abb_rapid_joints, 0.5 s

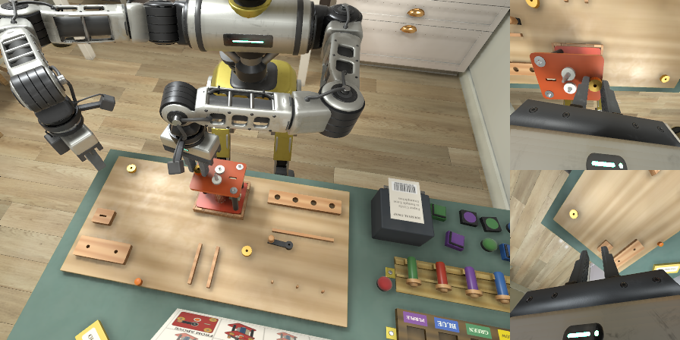R joints 117 67 -104 108 -77 97 -100, 402 -322 184, 0 0 -100, 64 77 0, 24. L joints 94 -3 -83 82 93 -97 -112, 386 -98 149, 0 0 -100, -30 -95 0, 22. Torso joints 343. Base. Camera 758 60 742, -53 -4 -84, -7 100 0
T_ROB_R: MoveAbsJ [116.6,67.4,-103.7,107.7,-77.1,97.4,-100.0], vmax, fine, tool0;
T_ROB_R: g_MoveTo 24.0;
T_ROB_L: MoveAbsJ [93.8,-3.2,-82.6,82.0,92.9,-97.5,-112.1], vmax, fine, tool0;
T_ROB_L: g_MoveTo 22.1;
Set_torso [342.6];
Set_base [0.0,0.0,0.0];

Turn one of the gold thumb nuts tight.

T_ROB_R: MoveAbsJ [116.7,67.4,-103.6,107.6,-77.0,97.6,-100.0], vmax, fine, tool0;
T_ROB_L: MoveAbsJ [93.4,-3.2,-82.0,82.0,92.6,-98.0,-166.2], vmax, fine, tool0;
T_ROB_L: g_MoveTo 11.1;
Set_torso [341.6];
Set_base [-0.1,0.0,0.0];
